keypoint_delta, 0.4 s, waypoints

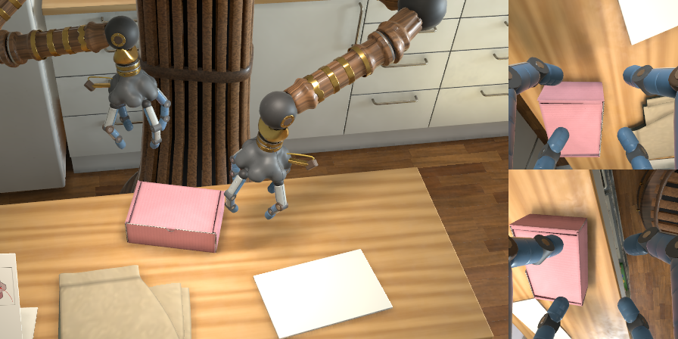R -231 1309 1406, 12 98 -18, 77 3 64, 100, tips 0 -59 179, 59 0 179, 0 60 179, -60 0 179. L 62 1311 1198, -14 99 1, 63 9 -77, 99, tips 0 59 179, 59 0 179, 0 -59 179, -60 0 179. Base. Camera 2365, 3 71 70, 100 -5 0

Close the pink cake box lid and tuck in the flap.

done
